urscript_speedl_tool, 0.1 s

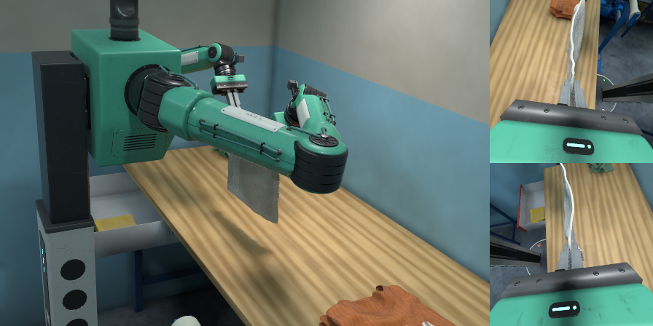R 122 521 1504, -32 72 62, 89 0 46, 3. L 4 517 1736, 30 74 -60, -89 0 -45, 5. Base. Camera 1696, 2 37 93, 100 -6 0

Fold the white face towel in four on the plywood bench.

speedl(in_tool([0.000, 0.000, 0.000, 0.00, 0.00, 0.00]), a=5) # right
rq_move(254) # right
speedl(in_tool([0.000, 0.000, 0.000, 0.00, 0.00, 0.00]), a=5) # left
rq_move(239) # left
set_base([0.000, 0.000, 0.00])
